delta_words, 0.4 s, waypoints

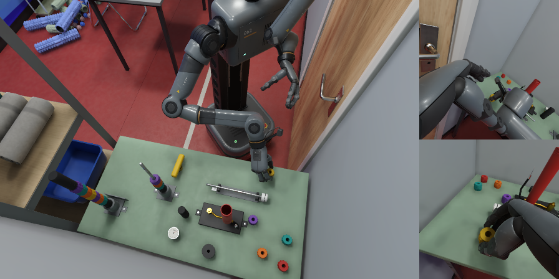R 170 999 346, 43 89 -14, -31 0 -95, 31, tips 17 22 124, 26 69 125, 6 70 125, -13 40 61. L 191 787 575, -61 50 -62, -70 3 71, 96, tips 17 13 122, 29 -106 123, 6 -107 125, -18 -107 121. Base. Camera 1051, -7 89 45, 100 8 0

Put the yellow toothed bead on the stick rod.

R left 58 up 67 near 20 cw 1 close 15t501513497i499493499m500493498r500501496 L right 0 B500500500
